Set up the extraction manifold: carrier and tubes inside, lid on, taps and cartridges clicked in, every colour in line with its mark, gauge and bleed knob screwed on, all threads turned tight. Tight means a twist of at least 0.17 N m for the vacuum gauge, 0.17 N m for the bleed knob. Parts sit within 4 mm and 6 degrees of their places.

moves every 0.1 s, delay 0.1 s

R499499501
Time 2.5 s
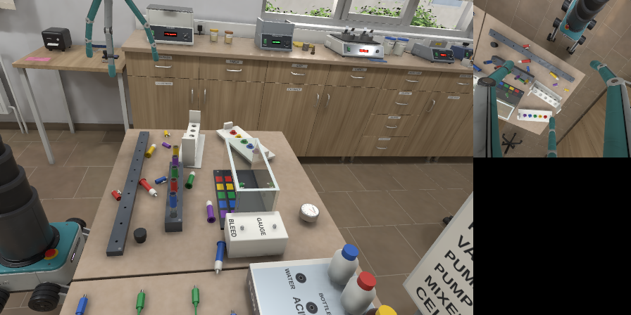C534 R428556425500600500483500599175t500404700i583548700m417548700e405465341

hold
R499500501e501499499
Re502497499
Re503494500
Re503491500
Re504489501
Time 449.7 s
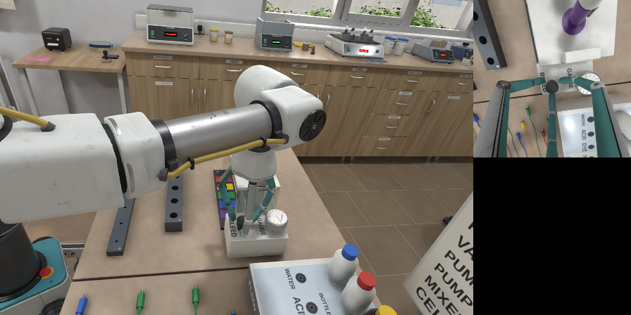C534 R512613349499600508588504453035t500476699i521512699m479512700e441540288

R500499496514487500500
R499499498510471496500
R499498499507456492500
R498498500503461492500
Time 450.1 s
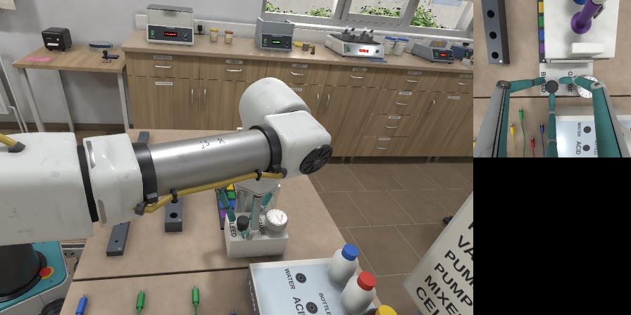C534 R513613349497598521596508475036t500476699i521512699m479512700e439541285

R498498500501476495500
hold
hold
hold
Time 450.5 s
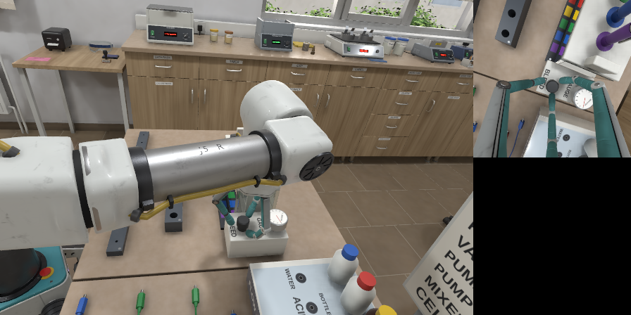C534 R512613349497597522600503503036t500476699i521512699m479512700e439541285

R499499501
R499499501500505501500t500505500i496498500m505497500
R499499501500514503500
R498498500499530506500t500505500i496498500m505497500
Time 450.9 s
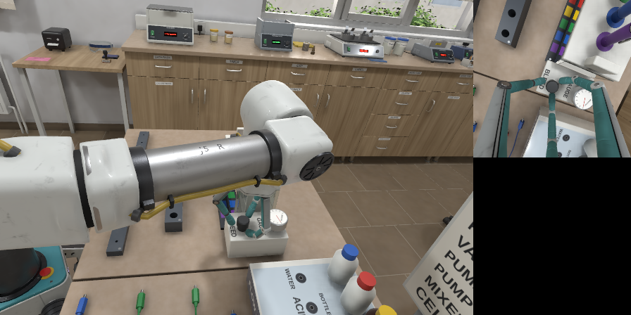C534 R513613349497597522600504497028t500480700i518511699m482510700e439541285

R498498500498547510500t500504500i496498500m503498500
R498498500498560513500t500503499i497498499m504497498
R499499501497566515500t500508497i492495497m510494496
R499499501497569516500t500511496i487493495m515490494
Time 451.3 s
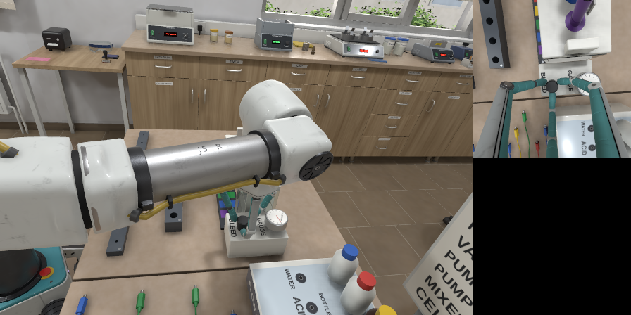C534 R512613349497597522585514449025t500481700i517509699m484510700e439541285

R499498501497570516500t500512496m513490495
R499498501498570515500i488495496
R499498500498570515500t500513496i486494496m515489494e502497500
R498498500498570516500t500514495i485493495m518487492
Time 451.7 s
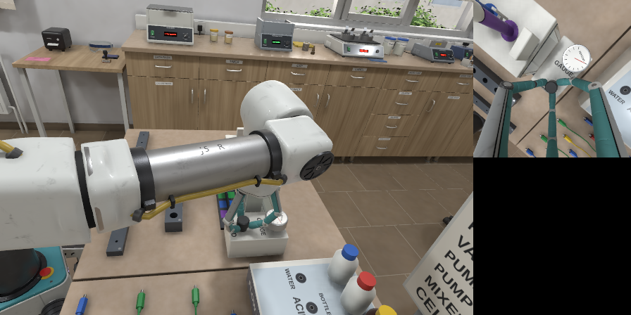C534 R513613349497598522509522403022t500482699i515508698m485509699e439541285

R499497500497570516500t500513496i487494497m516488494
R499498501497570516500t500511496i490495497m513489494
R499498501497570516500
R498498501498571516500t500510497m514489494
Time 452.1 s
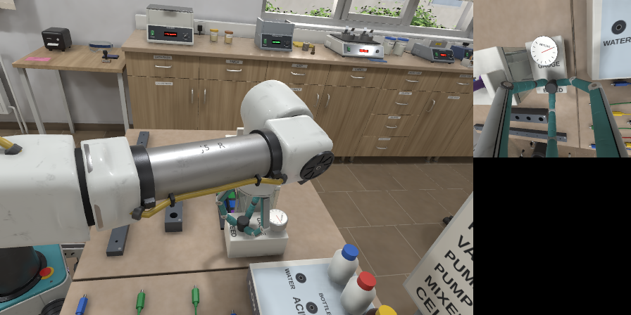C534 R513613349497598521441515421022t500483699i514509697m484509700e439541285

R498498500498571516500
R498498500498570516500
R498498500498570516500
R499498500498570516500
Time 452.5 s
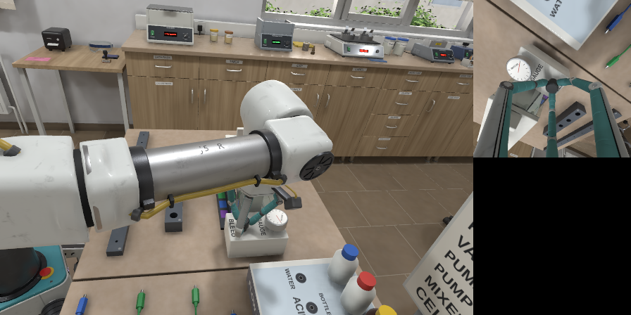C534 R512613349497597522400497498022t500483698i515509698m484509700e439541285

R499498500498570516500
R498499500498570517500
R498499500498570517500i487494497
R498499501498570517500e502499501
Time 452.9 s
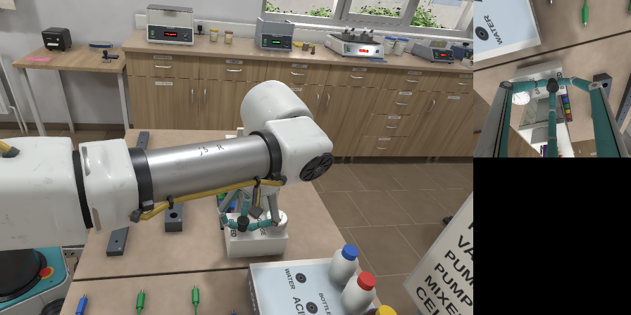C534 R513613349497597523432481571022t500484698i516509699m485509700e439541285

R498499501497570516500
R498499501498553512500t500504499i493497497m507494497
R498499501499523505500t500499500i500500499m499500500
R498499501501488498500i501500499m499501500
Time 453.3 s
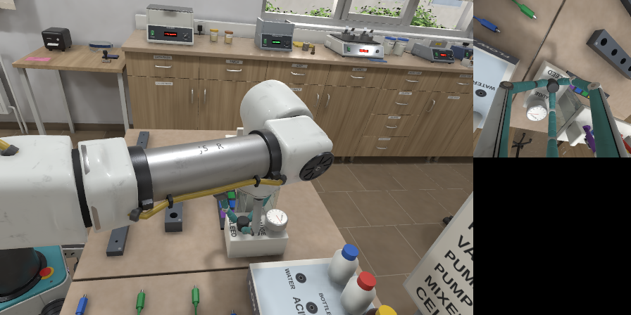C534 R513613349497597522489478597024t500483698i517510699m484510700e439541285

R498499501502460491500t500499500i501501499m498501500
R499499501503442487500t500498500i502501500m498501500
R499498501503434485500t500498500i502501500m498501500
R499498501503431485500t500498500i502501500m498501500
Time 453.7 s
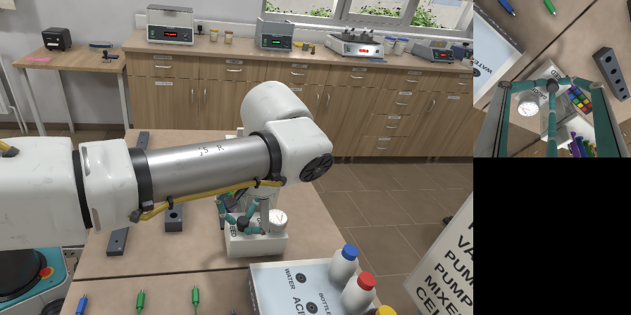C534 R513613349496597523437480575029t500480698i519511699m482511700e439541285

R498498500503430484500m497502500
R498498500503430484500t500498501e502498501
R498499500502430484500t500498501i501501501
R499498500503430483500t500498501
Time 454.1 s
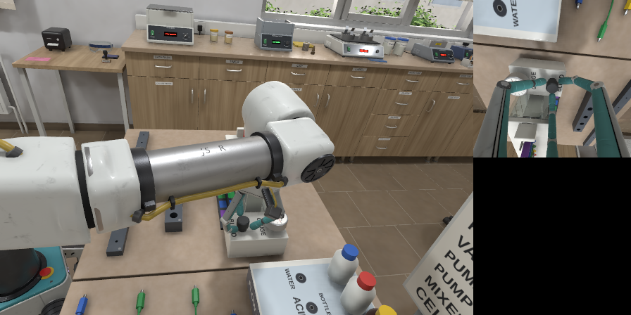C534 R512613349496597522400494506034t500477699i520512699m479513700e439541285

R499498500503430484500
R498498500503430484500t500499500
R498498500503430484500t500499500
R498499501503430484500
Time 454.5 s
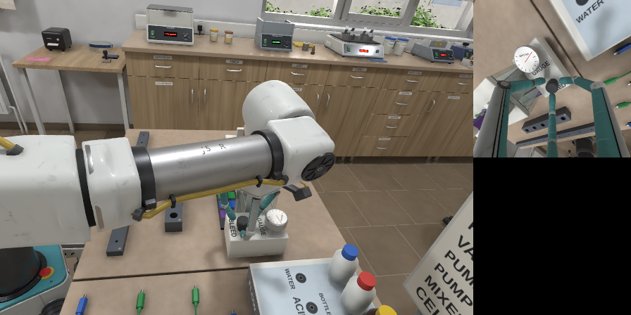C534 R512613349496597522428512432036t500476699i521512700m479513700e439541286

R498499500503430484500
R499498500503430483500
R498499500503430483500
R499498500503430484500
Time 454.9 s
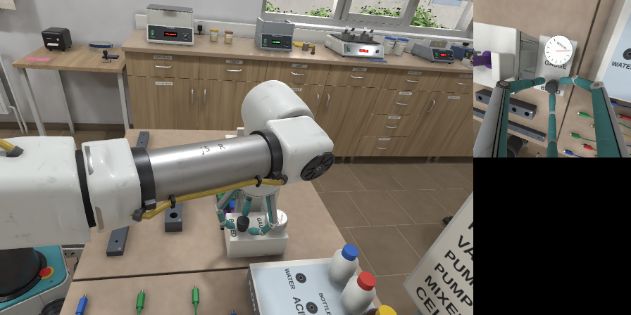C534 R513613349497597522502522402036t500476699i521512700m479513700e439541285

R498498500502430484500
R498499501502430484500e501499500
R498498501503430484500
R499498500503430484500t500502500i497498499m503498499
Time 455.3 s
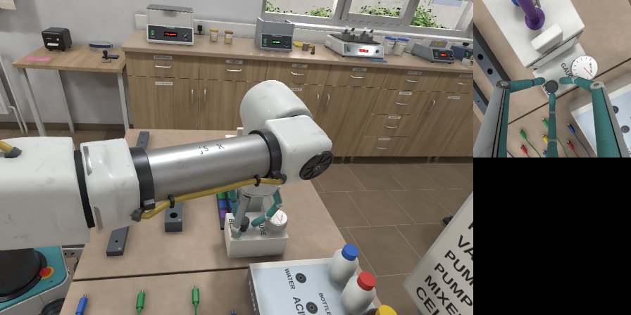C534 R512613349497598522575517436036t500476699i521512700m479513700e439541285

R499498500503430484500t500507498i490494497m510494497
R499498500502442487500t500502500i497498499m503498499
R498498500501464492500t500499501i502501501m498501501
R498499500501483496500i505501501
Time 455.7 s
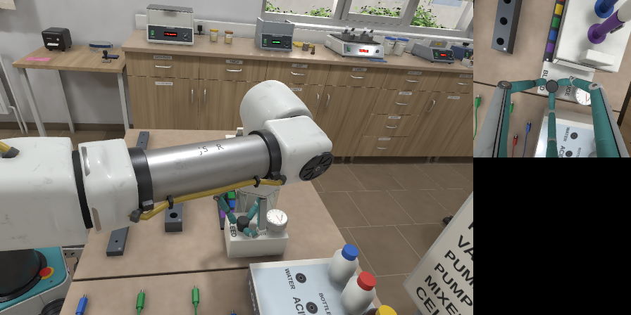C534 R513613349497597522600504497028t500478699i517511699m482510699e439541285

hold
Ri501500500
R499498501500500500500
R499498501500502500500t500504500i498499500m503498500
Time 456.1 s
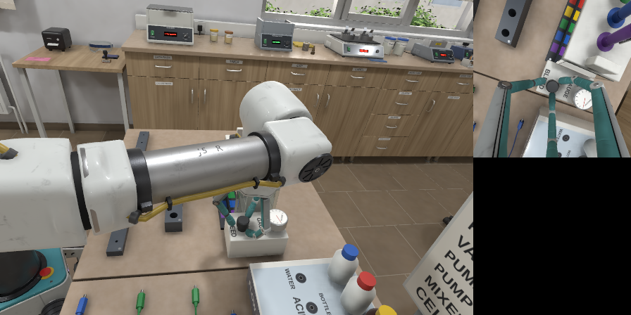C534 R512613349497597523600503502032t500478700i520511699m481511700e438541285

R499498501499510502500t500506500i496498500m505497500
R498498500499521505500i496498500
R498498501498538509500t500502499i499500500m501499500
R499498501498553512500t500508497i492496497m508494497
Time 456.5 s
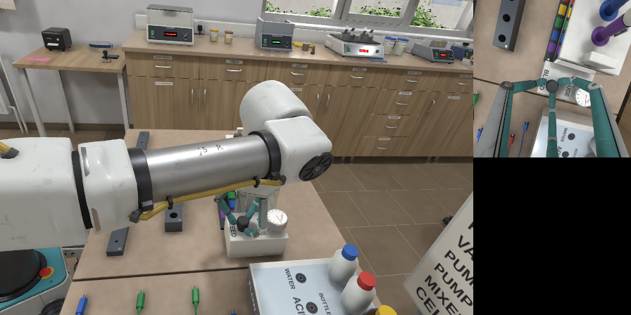C534 R512613349497597522598508481026t500481700i518510700m484510700e439542285

R499498501498564514500t500513495i486493495m514490494
R498498500497568515500t500510497i490495496m511491495
R498498500497570516500t500511497i489494497m513490495e502498501
R499498501497570516500t500512496i488494496m513489495
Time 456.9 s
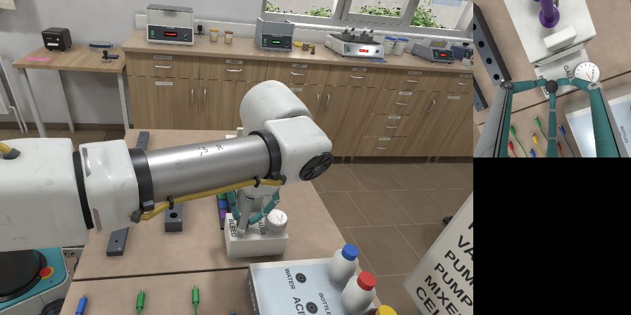C534 R512613349497598522557520420023t500482699i515508698m485510699e439542285

R499498501498570516500
R499498501498570515500
R498498500497570516500i489495497m513488494
R498498500497570516500
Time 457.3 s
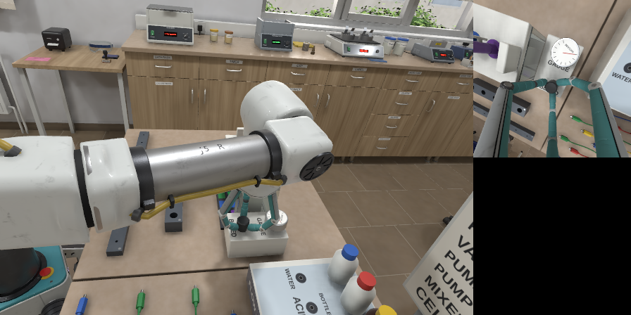C534 R513613349497598522478521405022t500482699i515508698m485510700e439541285

R498498501497570516500
R498498501498570516500
R498498501498570516500
R499498500498571516500
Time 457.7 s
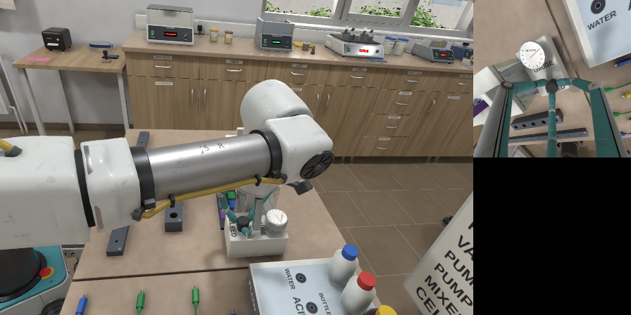C534 R513613349497598522413508451022t500483699i515509698m484509700e439541285

R499499500498571516500m514489494e502499501
R498499500498570516500
R498499500498570516500
R498499501498570517500i488493496m515488493
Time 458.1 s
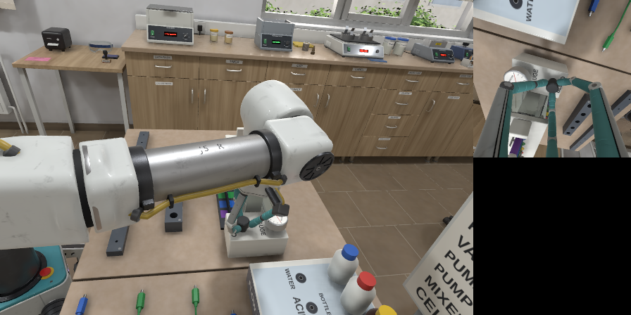C534 R513613349497597522405490529022t500484698i516509698m484509700e439541285

R498499501498570517500
R498499501498570517500t500510498i486493496m516488493
R498499501498570516500t500511497i483492494m518487492
R498499501498565515500t500509498i486493495m514489494
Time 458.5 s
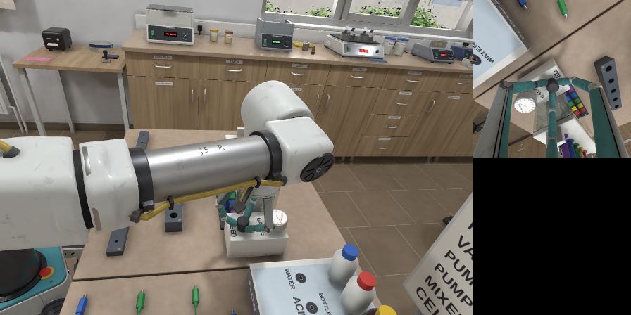C534 R513613349497597523458478588022t500484698i516509699m485510699e439541285

R498499501499538509500t500503499i495498498m504496498
R498499501500506502500t500499500i500500499m499500500
R498499501501472494500t500499500i501501499m498500500
R498499501502450489500t500498500i501501500m498501500e502499501
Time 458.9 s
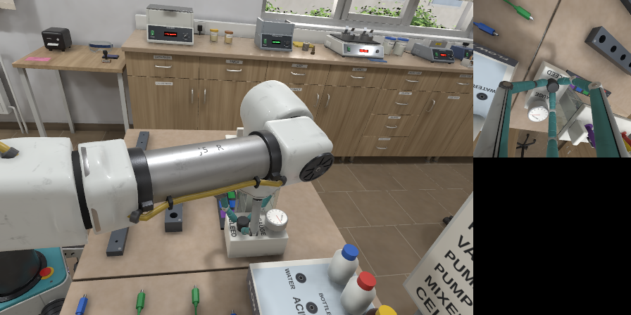C534 R512613349496597522479477595026t500482698i517510699m483510700e439541285

R499498501503437486500t500498500i502501500m498502500
R499498501503432485500t500498500i502501500m498502500
R499498500503430484500
R498498500503430484500
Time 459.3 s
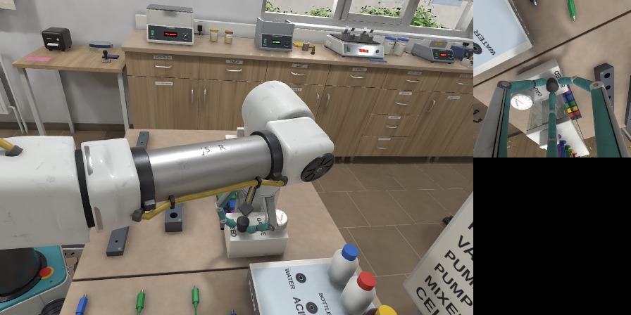C534 R513613349496597522417484553031t500479698i519511699m481512700e439541285

R498498500503430484500t500499500i501500500m498501500
R498499500503430484500t500498501i501501501
R499498500503430484500t500497501m499500500
R498499500503430483500e502498500
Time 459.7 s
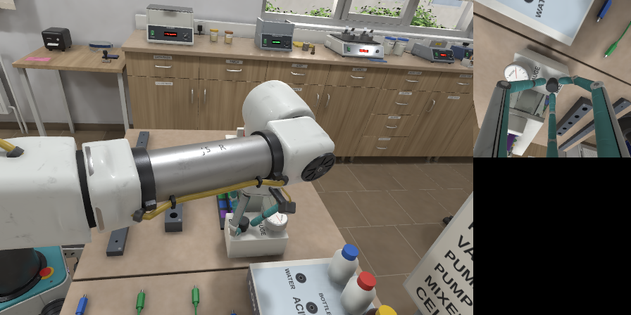C534 R512613349495597522403501476035t500477699i521512700m479513700e439542286

R499498500503430483500
R498498500503430483500
R498498500503430484500
R498499501502430484500
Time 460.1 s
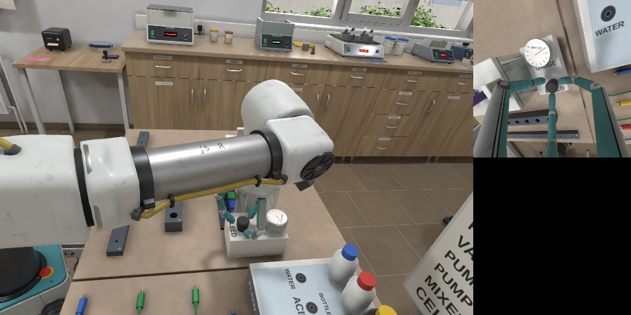C534 R512613349496597522452518414035t500476699i521512700m479512700e439541285

R499499501502430484500
R499498501503430484500
R498499500503430484500i501500500
R498498500503430484500
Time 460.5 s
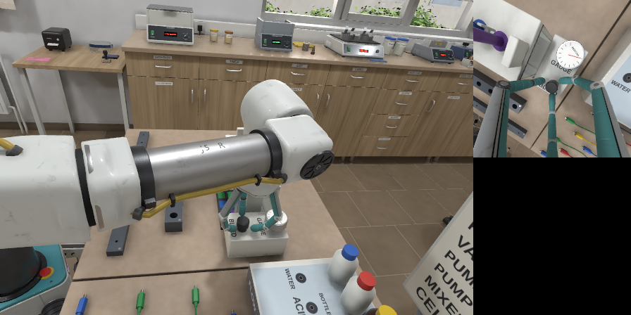C534 R513613349496598522532522408035t500476699i521512700m479512700e439541285

R498498500503430484500
R498498500503430484500t500501500i498499500m502499500
R499498500503430484500t500504499i493497498m506496498
R499499500502434485500t500501500i498499500m501499500e501498500
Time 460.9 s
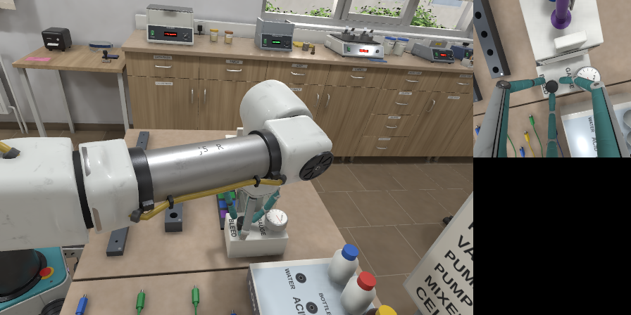C534 R512613349497597522591512461031t500478699i519511699m481511699e439542285

R499499500502453489500
R499498501501474494500t500499501
hold
hold
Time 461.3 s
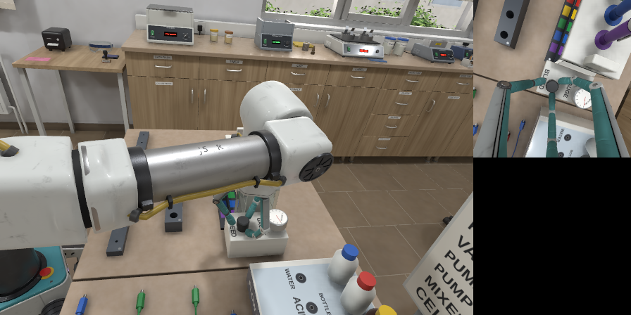C534 R513613349497597522600503501031t500478700i519511700m481511700e439541285

hold
hold
R498498500500510502500t500505500i495497500m505498500
R498498500499521505500
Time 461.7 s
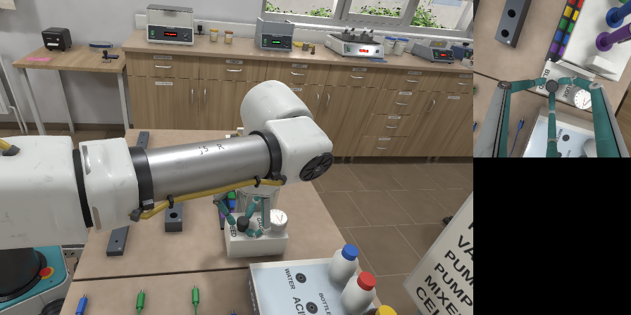C534 R513613349497597522600503499029t500479700i518510700m481511700e439541285

R498499500498539509500t500505500i496498500m505498500
R498499501498554512500t500504498i494497497m505496497
R499499501497564514500t500510496i485493494m512491495
R499498501497568515500t500515494i480490492m517488492
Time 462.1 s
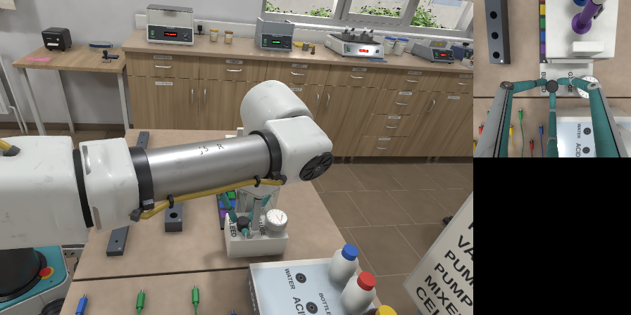C534 R513613349497597522584515448024t500481699i516508699m485510699e439541285

R498498500497569516500t500516494m518487492
R498498500498570516500i481490493m519488492
R498497500498570516500
R498497500497570516500
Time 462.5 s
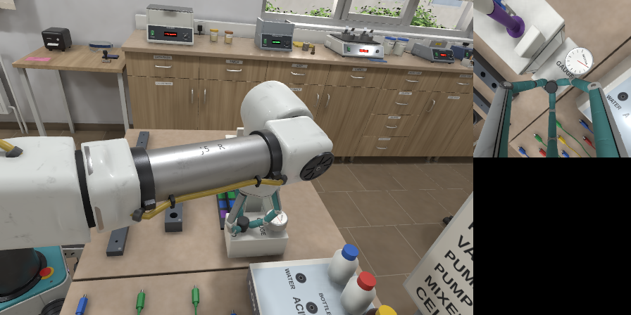C534 R513613349497597522518522404022t500482699i514508698m485509699e439541285

R498497500497570516500i482490494m519487492
R498497501497570516500
R498497501498570516500e502498501
R498498501498570516500
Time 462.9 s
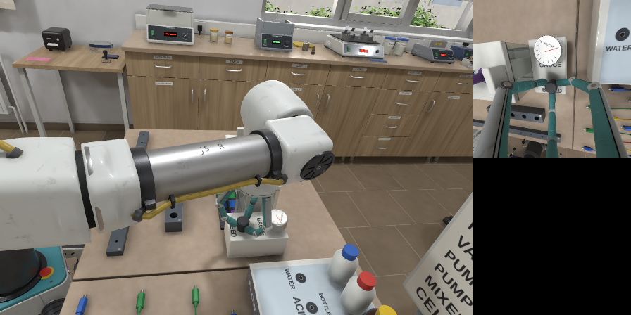C534 R513613349496598521440515421022t500482699i514508698m484509699e439541285

R498498501498571516500
R498498501498571516500
R499498501498570516500
R499498501498570516500i484489495m520486491
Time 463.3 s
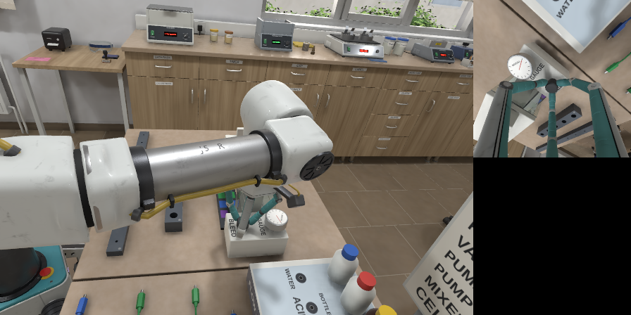C534 R512613349497598522401499490022t500483698i513509698m484510700e439541285

R499498501498570516500
R498498501498570516500t500513496i483487493
R498498501498570516500
R499498501498570516500
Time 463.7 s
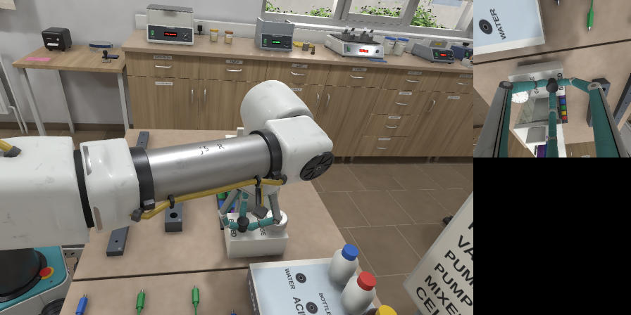C534 R512613349497598522425483564022t500483698i515509699m485510700e439541285

R499499501498571516500i481489493
R499499501498565515500t500510498i485492495m514488494e501498500
R498499501499539509500t500503499i494497498m504496498
R498499501501506502500t500499500i500500499m499500500
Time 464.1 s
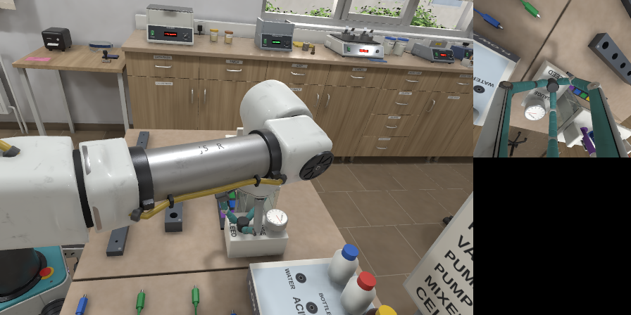C534 R513613349497598522489478597022t500483698i516508700m486511699e439541285

R499499501502472494500t500499500i500501499m498500500
R499499500503449489500t500499500i501501499m498501500
R499498500503437486500t500498500i502501500m498501500
R498498500503432485500t500498500m498502500
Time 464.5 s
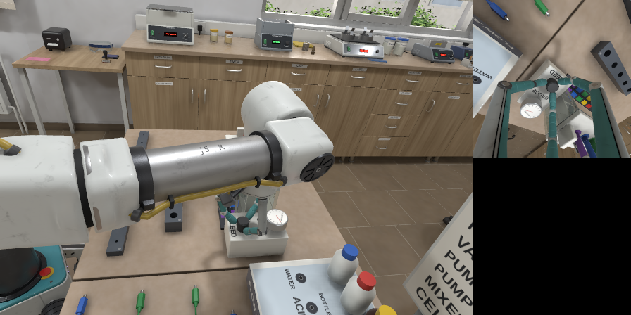C534 R513613349496597523446479582028t500480698i518510699m483511700e439541285

R498498500503431484500t500498500
R498499500503430484500t500499501i502501500m497501500
R498498500503430483500t500498501i502502500m497500500
R498499500502430484500t500498501
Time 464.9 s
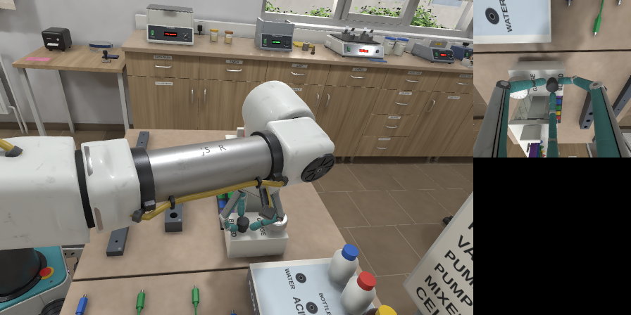C534 R512613349496597523404490527032t500478698i520511699m481513700e439541285

R499498500503430484500t500498501
R499498501503430484500e502498501
R499499500503430484500
R498498500503430483500
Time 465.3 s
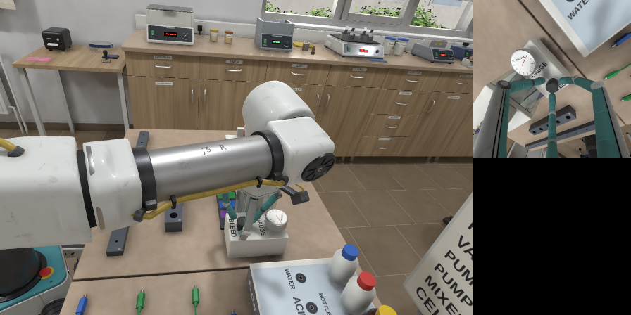C534 R513613349496597522420510441035t500476699i521512699m479513700e439541286

R498498500503430484500
R498499500503430484500
R498499501503430484500
R498498501503430484500
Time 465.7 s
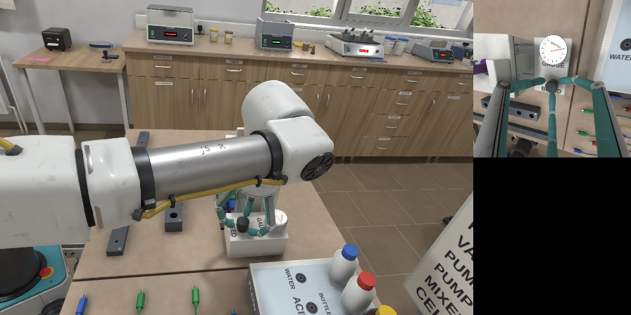C534 R512613349496597522480521404035t500476700i521512699m479513700e439541285

R498498500503430484500
R498498500503430484500
R499498500503430484500
R499499500503430484500t500502500i499499500m501499500
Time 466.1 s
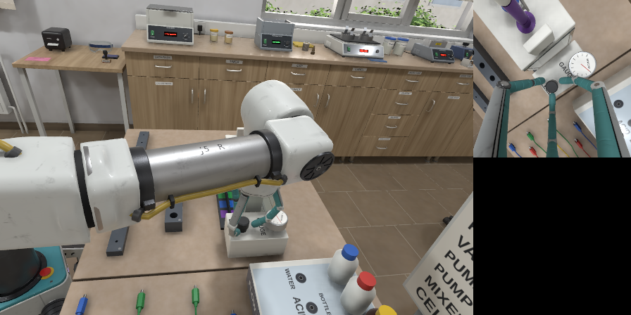C534 R512613349496597522567519428035t500476700i521512699m479513700e439542285

R499498500503430483500t500505499i495497499m506496498
R498498501503434484500t500501500i499499500m501499500
R498498500502453489500e501498500
R498498501501474494500m498501501
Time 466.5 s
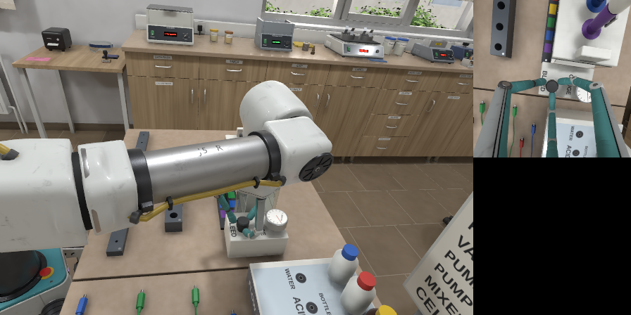C534 R512613349497597523600505492030t500478699i519511699m481511699e438542285

hold
hold
hold
R499499500
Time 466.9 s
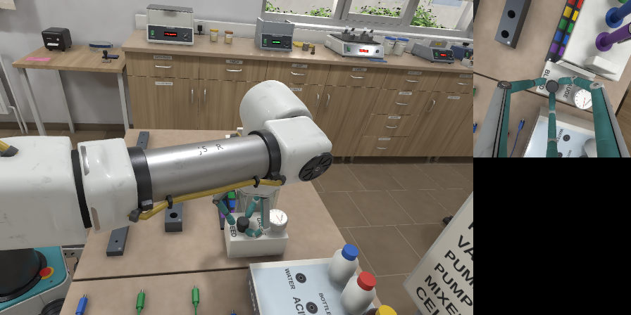C534 R513613349497597523600503501032t500478699i519511699m481511700e439541285

hold
R499499500499505501500t500505500i496498500m505497500
R498498500499514503500
R498498500499529506500t500505500
R498498500498546510500t500503499i497498499m504497498
R499498501498560513500t500509497i489494496m512492495
